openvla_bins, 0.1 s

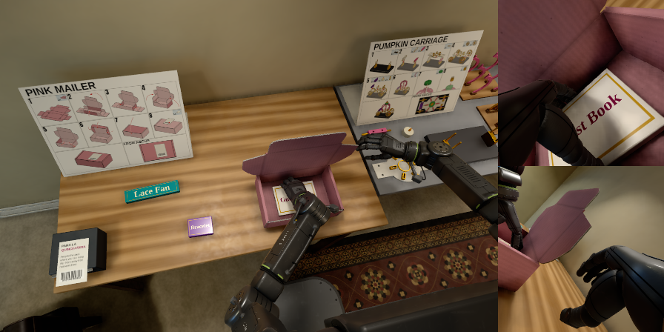R 372 -43 952, -67 14 73, -68 -50 -53, 48, tips 13 9 105, 18 70 105, 3 70 105, -11 70 102, -23 71 92. L 152 104 972, -6 43 90, 18 89 -42, 81, tips 13 18 100, 18 -95 101, 4 -93 103, -10 -93 101, -24 -85 87. Base. Camera 925, 6 -43 -90

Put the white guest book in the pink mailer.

128 128 128 128 128 128 152 128 128 128 128 128 128 128 128 128 128 128 128 128 128 128 128 128 128 128 128 128 255 128 129 128 128 127 128 128 127 128 128 127 127 128 127 127 128 128 128
